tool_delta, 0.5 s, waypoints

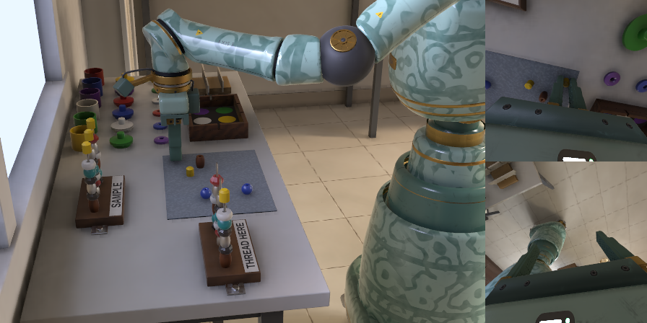R 128 243 1639, 0 100 0, -2 0 100, 110. L -123 502 1060, -1 100 0, -14 0 99, 12. Camera 520, 0 44 90, 100 1 0

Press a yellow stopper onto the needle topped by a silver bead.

R500500500 L491449422500500500488
